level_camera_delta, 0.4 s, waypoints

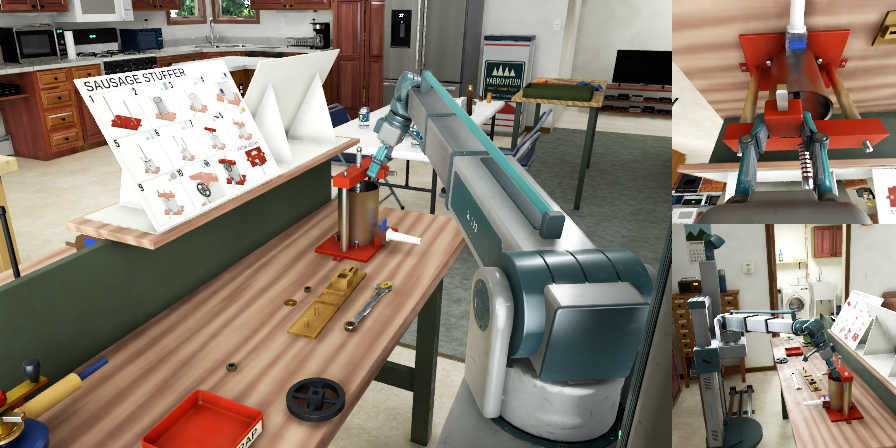R 105 397 1393, -35 92 17, -44 0 -90, 40. Base. Camera 603, 0 37 93, 100 0 0

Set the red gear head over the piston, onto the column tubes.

R500500499499500499518
